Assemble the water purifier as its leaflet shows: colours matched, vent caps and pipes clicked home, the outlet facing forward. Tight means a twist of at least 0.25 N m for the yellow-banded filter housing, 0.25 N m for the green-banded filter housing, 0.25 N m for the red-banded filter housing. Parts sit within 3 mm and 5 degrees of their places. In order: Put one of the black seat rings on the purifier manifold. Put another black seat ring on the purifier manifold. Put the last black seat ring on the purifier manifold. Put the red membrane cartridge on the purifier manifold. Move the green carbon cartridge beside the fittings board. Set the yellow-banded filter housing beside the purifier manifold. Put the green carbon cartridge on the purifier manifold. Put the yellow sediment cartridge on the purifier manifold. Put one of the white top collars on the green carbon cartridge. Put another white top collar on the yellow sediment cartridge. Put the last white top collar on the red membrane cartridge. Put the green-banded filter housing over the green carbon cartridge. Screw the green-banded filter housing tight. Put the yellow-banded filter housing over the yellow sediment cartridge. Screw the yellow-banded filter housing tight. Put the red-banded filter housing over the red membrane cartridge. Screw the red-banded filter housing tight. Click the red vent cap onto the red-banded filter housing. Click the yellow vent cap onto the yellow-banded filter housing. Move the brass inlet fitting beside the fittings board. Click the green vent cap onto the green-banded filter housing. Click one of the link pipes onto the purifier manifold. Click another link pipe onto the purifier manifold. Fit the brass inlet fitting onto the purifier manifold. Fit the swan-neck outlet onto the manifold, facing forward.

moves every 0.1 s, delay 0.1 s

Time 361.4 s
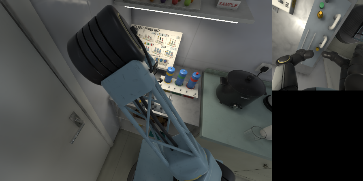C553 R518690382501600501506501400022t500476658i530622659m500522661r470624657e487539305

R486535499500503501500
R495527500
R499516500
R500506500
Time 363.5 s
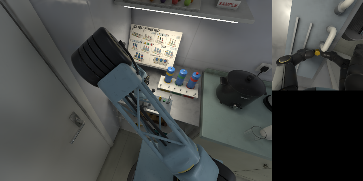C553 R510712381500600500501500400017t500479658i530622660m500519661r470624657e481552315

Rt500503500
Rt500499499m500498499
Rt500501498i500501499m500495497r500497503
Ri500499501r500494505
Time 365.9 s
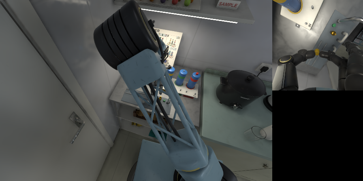C553 R537677403500600499512500401010t500481658i530595676m500514660r470595676e497540317

R538485530500496499500e518508522
R537485530500496500500e519509523
R537485531501496500500
R538485530501496500500
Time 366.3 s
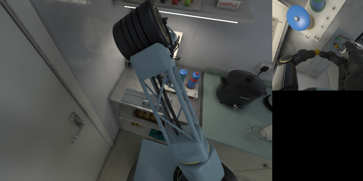C553 R553670417500600499519499402010t500481658i530595676m500514660r470595676e506543327

R537485530500495500500
R532487527500496500500
R525490521501497500500
R517495513501498500500
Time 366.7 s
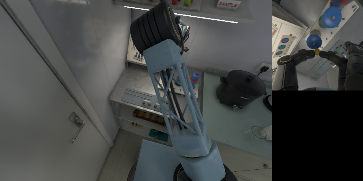C553 R568665429501600499525499403010t500481658i530595676m500514660r470595676e516546337

R509501507
R504504503
hold
hold
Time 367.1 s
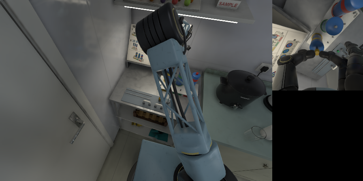C553 R572665432501600499526499404010t500481658i530595676m500514660r470595676e520548340

R500503500501500498500
R500507501501500497500
R500509501501500497500
R501508500
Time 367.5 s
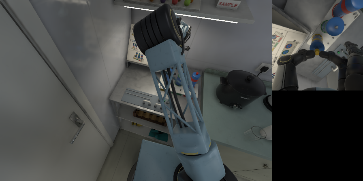C553 R572667433503600501526500404010t500481658i530595676m500514660r470595676e518549340

R501505499500500500500
hold
hold
hold
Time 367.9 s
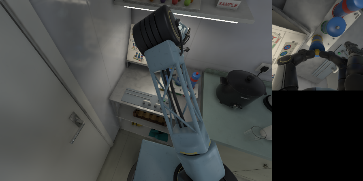C553 R572669432504600501526500404010t500481658i530595676m500514660r470595676e518550341

R500503500
R500506500
R500508500m500493497r500499500
R500509500
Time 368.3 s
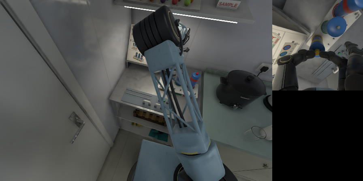C553 R572669433504600501526500404010t500481658i530595676m500514660r470595676e518550341

R501509500
R501509500
Rt500505499m500491498
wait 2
R501505500
R501502500
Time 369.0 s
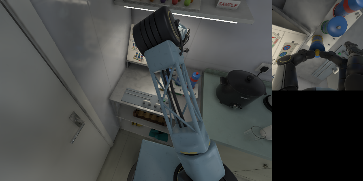C553 R572670433504600501526500404011t500481657i530595676m500515659r470594676e518551342

R501500500
R501497500
hold
hold
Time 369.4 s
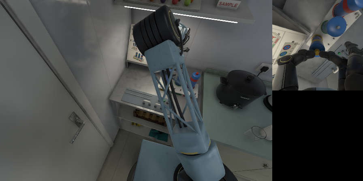C553 R572669432504600501526500404010t500481658i530595676m500514661r470594676e518550341

hold
R501498500
R501497500t500505497m500491495
hold
Rt500506496m500490494
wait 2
Rt500503498m500495497
Rt500500501m500499500
Rt500499500m500501500
hold
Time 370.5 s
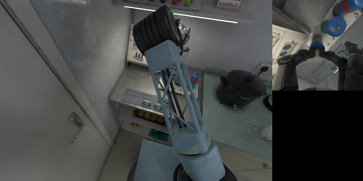C553 R572669432504600501526500404010t500481659i530595676m500514661r470594676e518550341

Rt500498500m500502500
Rt500496500i500512494m500505500r500513494
Rt500494499i500517491m500508499r500520489
Rt500493499i500520487m500508499r500523486
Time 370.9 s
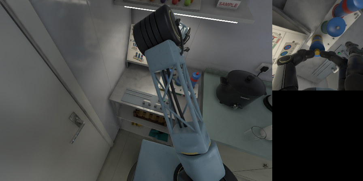C553 R572668433504600501526500404015t500478659i530601674m500517661r470601674e518550341

Rt500496499i500516489
Ri500513490r500511491
R500500500i500509493r500507494
hold
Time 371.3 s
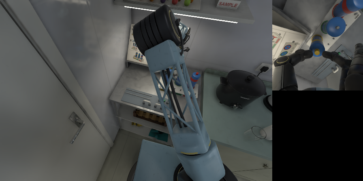C553 R572668433504600501526500404027t500474657i530621660m500524660r470620661e518550341

R500496500r500503497
R500490500i500502499
R499489497500497500500e498495495
R497494492500491500500e498493493
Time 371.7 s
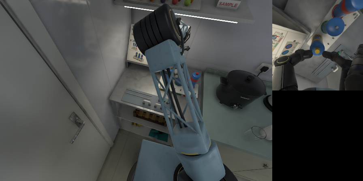C553 R572666433504600501527500404027t500473658i530625657m500524660r470624657e518549340

R493501485499484500500
R490504479499477500500
R489506475499472501500
R487508473499470501500
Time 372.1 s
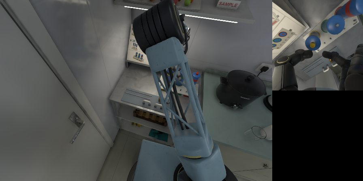C553 R569666425503600501553499415027t500473658i530624658m500524660r470624657e518544335

R487509472499469501500
R487509471499469500500
R488509471499469500500
R487509471498469501500
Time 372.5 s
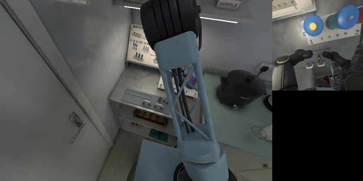C553 R563670413502600501586499449027t500473658i530624658m500524660r470624657e522535328

R487509472498469501500
R487509472499469501500
R488509471499470501500
R488509471499470501500
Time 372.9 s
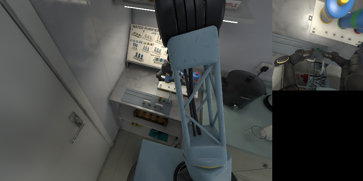C553 R557675400501600501600499495027t500473658i530624658m500524660r470624657e527527321

R487512472500469501500
R487516472500469501500
R489523474500472500500
R491531479499478500500e504506511
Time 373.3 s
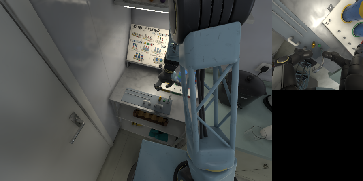C553 R552681388500600501591499541027t500473658i530624658m500524660r470624657e533523317

R493532486499485501500e502510516
R497526494500493501500
R500515498
R500506499500500500500
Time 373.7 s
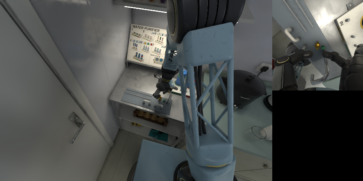C553 R550693383500600500581500558027t500473658i530624658m500524660r470624657e534526322

hold
hold
hold
R501508502
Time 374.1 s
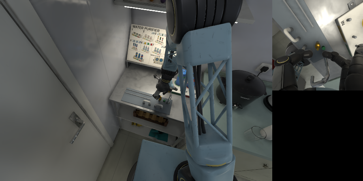C553 R549694383500600500581500558027t500473658i530624658m500524660r470624657e534527323

R501516503
R501520502
R501520500
R500516500
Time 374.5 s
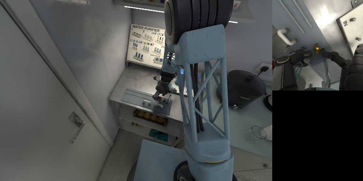C553 R550701384500600500581500558027t500473658i530624658m500524660r470624657e534531328

R500511500500501501500
R500505500
hold
hold
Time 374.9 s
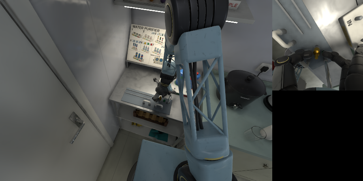C553 R550705384499600500582501557027t500473658i530624658m500524660r470624657e535534332

Rt500502500m500498500
Rt500505500m500495500
Rm500495500
Rt500504500m500495500
Rt500498500m500495500
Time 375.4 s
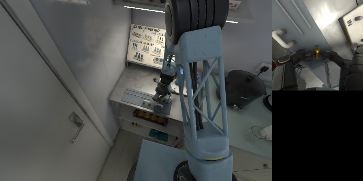C553 R550705384499600500582501557019t500477658i530624658m500520660r470624657e535534332

Rm500495500
Rt500499500m500499500
Rt500503499i500499500m500497498r500498502
R500499500t500504499i500497502r500496504
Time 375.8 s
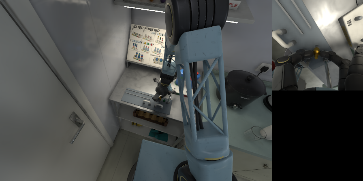C553 R550705384499600500582501557018t500475658i530624658m500516660r470624657e535534332

R500495500t500505499i500496503m500496498r500494505
R500489500i500498501r500492506
R500487499i500501499m500496498r500492506
R500488500t500504498i500502499m500494497r500493505
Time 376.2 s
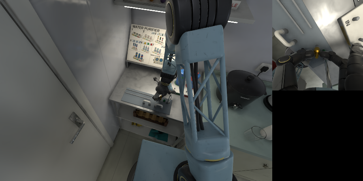C553 R550702384499600500582501557014t500478658i530614666m500516660r470617663e535532330

R500493500t500505498i500501499m500493497r500493505
Rm500492497r500492505
Rt500506497i500498502m500491496r500492505
Rt500507497i500493504m500490496r500492505
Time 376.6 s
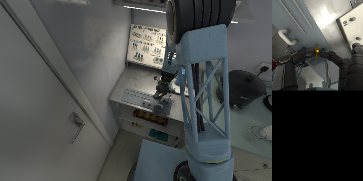C553 R550700384499600500582501557014t500478658i530614666m500515660r470608669e535530328

R500499501i500492505m500489495r500492504
R496494507i500492505r500492504
R491489516t500507496i500492505r500493503
R483490529
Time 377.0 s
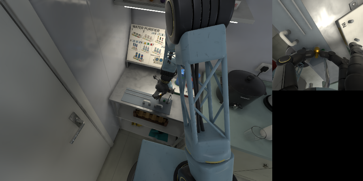C553 R548698386499600500582501557014t500478659i530605671m500515660r470599674e534530327

R477494539
R473497544
R473497545
R473498544500500501500i500499500r500499501
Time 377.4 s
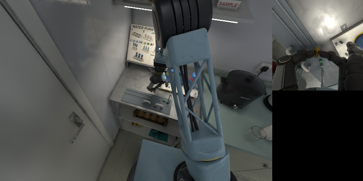C553 R538695403499600499582501557014t500478659i530600674m500515660r470596675e528535331

R475500541
R482507531i500498500r500499501
R489514519i500497501
R495519508i500496502
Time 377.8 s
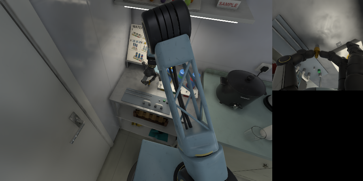C553 R529697418499600499582502557014t500478659i530598675m500515660r470595676e522544338

R499519502
R500511500
hold
hold
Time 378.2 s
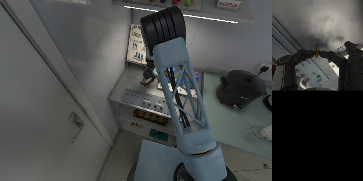C553 R528704419499600499582502557014t500478659i530595676m500515660r470595676e521550342

hold
R501500500
hold
hold
R501500500
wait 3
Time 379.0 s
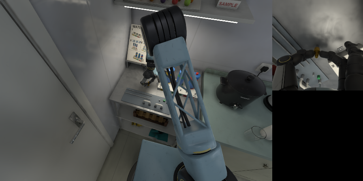C553 R528703420499600499582502557014t500478659i530595676m500515660r470595676e521549342

R500504500
R499508500
R499509500500500501500
R500510500
hold
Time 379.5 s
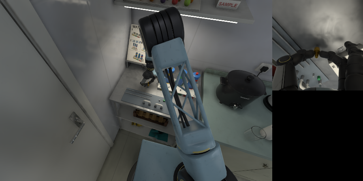C553 R528705420500600500582500557014t500478659i530595676m500515660r470597675e520550342

R501508500499499503500
R501507500
hold
R501505500
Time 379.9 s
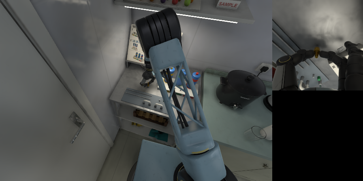C553 R528705420502600501582498557014t500478659i530595676m500515660r470597675e518551342

R501501500
R501496500
R499495501498497504500
R495496502499494503500
R491498504499490502500
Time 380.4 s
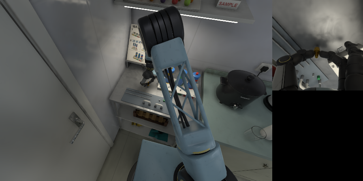C553 R527704420500600500581500558014t500478659i530595676m500515660r470596676e520550341

R489499504499488502500
R491501503500489501500
R493501503500492500500
R494503502500495500500
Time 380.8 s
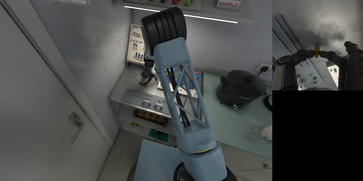C553 R523704421498600499571502570014t500478659i530595676m500515660r470595676e521550342

R497507501
R500508499500499500500
R501506499
hold
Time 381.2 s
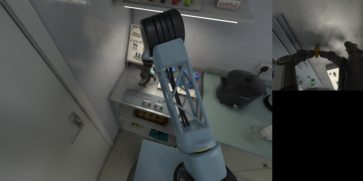C553 R522706422498600499567502574014t500478659i530595676m500515660r470595676e521552344

hold
Rt500504498m500495497
Rt500501500m500499500
Rt500499500m500501500
hold
R500502500t500498500m500502500
Rt500498500e496502500
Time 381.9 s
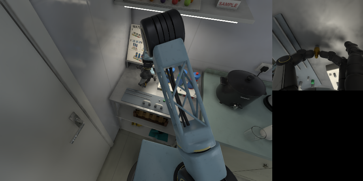C553 R522706422498600499567502574015t500478658i530595676m500516660r470595676e521552344

Rt500494500i500502499m500506500r500502499
Rt500492500i500515491m500508500r500515492
Rt500495500i500517491m500506500r500520489
Rt500499500i500516490r500522486
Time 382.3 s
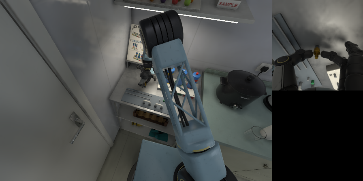C553 R522707422498600499567502574024t500473658i530598675m500521660r470599675e520553344

Rt500503500i500515489r500514490
Ri500513490r500510492
R500495500r500506495
R500485500i500505496
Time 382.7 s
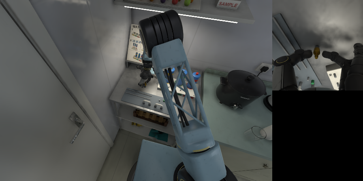C553 R522707422498600499567502574028t500473658i530619661m500524660r470621661e520553344

R501479499r500502498
R501479499
R500485500i500502498
Rr500503498
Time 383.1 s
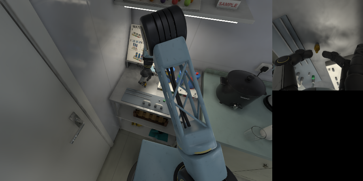C553 R522699422498600499567502574027t500474658i530623659m500524660r470623659e521548341

R500499500
Rr500502498
hold
hold
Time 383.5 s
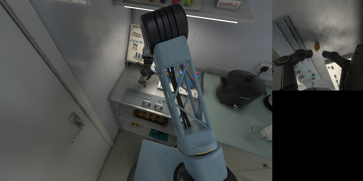C553 R522698422498600499567502574027t500474658i530623659m500524660r470625657e521547340

hold
R499499500
hold
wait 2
R503496497499495501500i500502498m500499500
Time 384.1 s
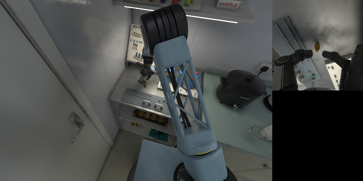C553 R522698422498600499567502574027t500474658i530623659m500524660r470625657e521547340

R507493493498488501500t500502499i500501499m500496499r500498502
R512492489497481503500t500502500i500502498m500499500r500499500
R514494486496475504500t500502499i500502498m500498499r500499500
R517497485495471505500t500504499i500500499m500495498r500496503
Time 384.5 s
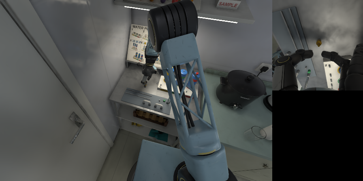C553 R525695418496600495550506587023t500475658i530622659m500522660r470623658e526544340

R517498483495469506500t500499500i500503497m500499500r500502499
R518498483495468507500t500502499i500502498m500497499r500500501
R518498483495469508500t500500501i500505496m500503501r500502498
R518499483495469509500i500505496
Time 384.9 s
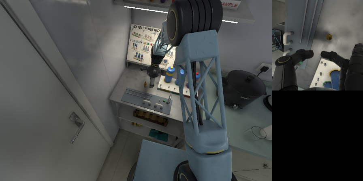C553 R532694411492599486503514599019t500476657i530620661m500519659r470624657e540542341

R518499482496469509500r500501499e529500503
R518499482497470510500m500501501r500503497e528500502
R517499483497470511500r500503497
R518499484497470511500r500505496
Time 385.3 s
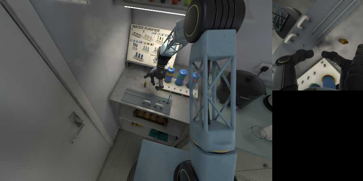C553 R540693403488596476455516588022t500476658i530624657m500522660r470621660e554541342

R518499483497470512500r500503497
R517499482498470513500
R518500482498471514500r500504496
R518501483498472515500r500503497
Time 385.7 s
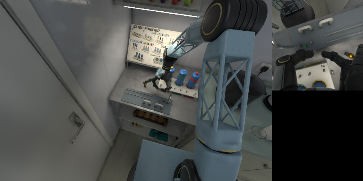C553 R548693395484593466418506557022t500476658i530625657m500522660r470620661e567542343

R518502483498472515500
R517506483499473515500
R516511485500474515500r500503497
R513519487500479513500
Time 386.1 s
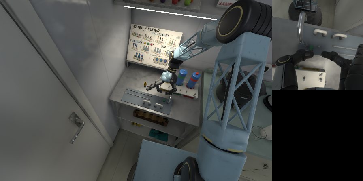C553 R555695387479588457403486518022t500476658i530625657m500522660r470619662e582545343

R510524490500485510500r500503497
R506523494500491506500r500506494
R503519498500496503500
R500512499r500507494
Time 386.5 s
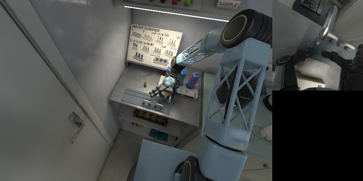C553 R559704384477585453404473498022t500476658i530625657m500522660r470618663e591553347

hold
Rr500503497
R500499500r500502498
R500501500r500502498
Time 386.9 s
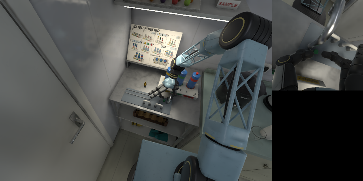C553 R559706383477585453404473498022t500476658i530625657m500522660r470622659e592556349

R499507500r500505496
R498513499499500499500
R499514499r500502498
R500511500
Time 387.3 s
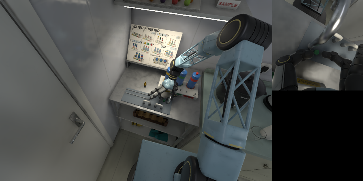C553 R558710383478585452404474498022t500476658i530625657m500522660r470625657e592558350

hold
R500501500
hold
hold
